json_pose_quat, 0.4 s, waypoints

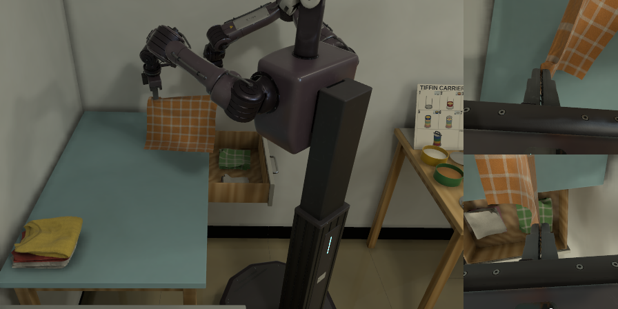R 527 -42 1060, 10 -8 -99, 76 -63 13, 2. L 679 144 1060, 19 -16 -97, -89 40 -25, 2. Base. Camera -686 975 1868, 60 -56 -57, -66 -75 4
{"right": {"position": [0.527, -0.042, 1.060], "rotation": [0.060, 0.904, 0.423, 0.028], "gripper": 0.002}, "left": {"position": [0.679, 0.144, 1.060], "rotation": [0.038, -0.536, 0.834, -0.122], "gripper": 0.002}, "base": [0.000, 0.000, 0.000]}

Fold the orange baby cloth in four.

{"right": {"position": [0.561, -0.068, 1.022], "rotation": [0.093, 0.901, 0.422, 0.043], "gripper": 0.000}, "left": {"position": [0.713, 0.118, 1.023], "rotation": [0.060, -0.530, 0.827, -0.179], "gripper": 0.000}, "base": [0.000, 0.000, -0.001]}
